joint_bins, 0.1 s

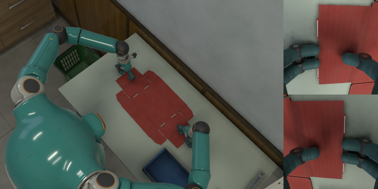R joints 70 63 -71 88 91 -70 127, 497 -261 2, -1 16 -99, 1 -99 -16, 31, tips 0 -25 129, 12 23 129, -12 24 130. L joints 72 56 -71 91 86 -71 140, 493 191 2, 1 -16 -99, 2 -99 16, 32, tips 0 25 130, 12 -24 130, -12 -24 130. Torso joints 476. Base. Camera 27 -365 1401, 30 27 -91, 76 -65 5

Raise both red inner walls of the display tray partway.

129 129 129 129 128 127 129 68 128 128 128 128 128 128 128 129 129 129 129 129 129 129 127 128 67 128 128 128 128 128 128 128 127 129 128 128 128 128
